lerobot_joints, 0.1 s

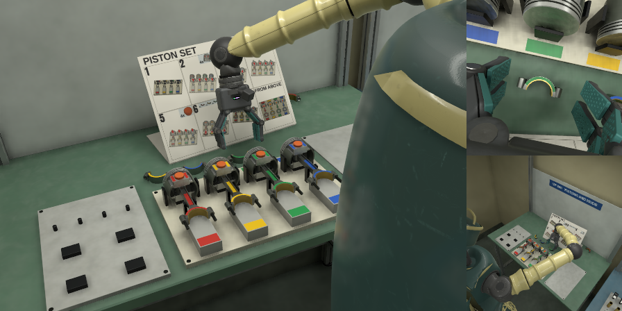R joints 101 33 57 81 -58 -77 -128, 793 -189 53, -33 9 -94, 27 96 0, 92. Torso joints 741. Base. Camera -108 410 675, 72 -46 -52, -56 -83 -5
{"j1.pos": 101.0, "j2.pos": 32.9, "j3.pos": 56.6, "j4.pos": 81.0, "j5.pos": -58.0, "j6.pos": -76.5, "j7.pos": -127.7, "grip.pos": 82, "t1.pos": 740.7, "forward.pos": 0.0, "left.pos": 0.0, "turn_left.pos": 0.0}

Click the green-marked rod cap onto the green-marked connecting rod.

{"j1.pos": 100.9, "j2.pos": 32.9, "j3.pos": 56.6, "j4.pos": 80.9, "j5.pos": -58.0, "j6.pos": -76.5, "j7.pos": -127.8, "grip.pos": 82, "t1.pos": 740.7, "forward.pos": 0.1, "left.pos": 0.0, "turn_left.pos": 0.0}
